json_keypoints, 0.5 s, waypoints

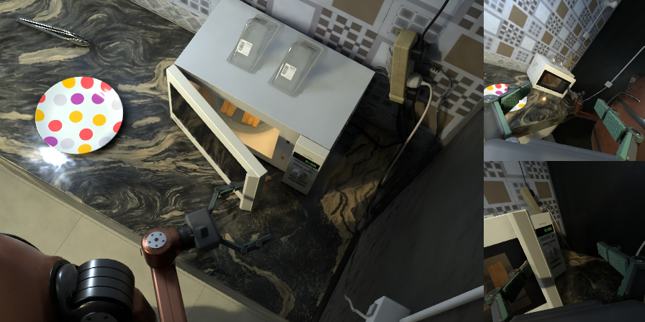R 204 -619 172, 12 -99 -4, -99 -12 0, 138. L 429 82 387, 2 -100 -7, -95 -5 32, 138. Camera -190 -362 1601, 34 -16 -92, -27 -96 7
{"right": {"points": [189.0, -499.9, 176.6, 282.3, -609.1, 171.8, 125.5, -628.7, 171.9]}, "left": {"points": [425.7, 202.0, 395.8, 353.8, 78.8, 412.6, 503.4, 85.9, 362.3]}}

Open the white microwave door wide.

{"right": {"points": [175.0, -465.3, 176.5, 263.5, -578.3, 171.7, 106.1, -591.2, 171.9]}, "left": {"points": [423.9, 202.4, 396.5, 352.1, 79.1, 413.0, 501.8, 86.4, 363.0]}}
